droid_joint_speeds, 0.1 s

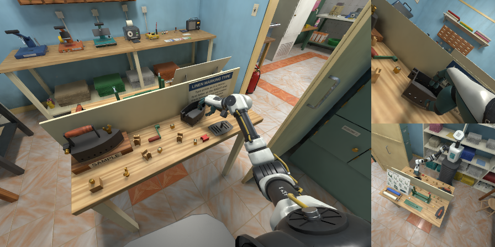R joints 28 33 88 64 -61 -32, 614 -339 111, 36 22 -91, 79 44 42, 38, tips 15 20 125, 24 73 125, 7 74 125, -10 40 66, -21 39 60. Torso joints 354. Base. Head -20 43. Camera 85 -33 618, 66 -25 -71, -34 -94 1

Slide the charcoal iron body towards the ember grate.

[0.02, -0.09, -0.13, -0.04, 0.04, -0.11, 0.60, 0.000, 0.000, 0.000, 0.000, 0.000, 0.000, 0.000, 0.000, 0.000, 0.000, 0.000, 0.000, 0.000, 0.000, 0.000, 0.000, 0.000, 0.000, 0.00, 0.00, 0.00]
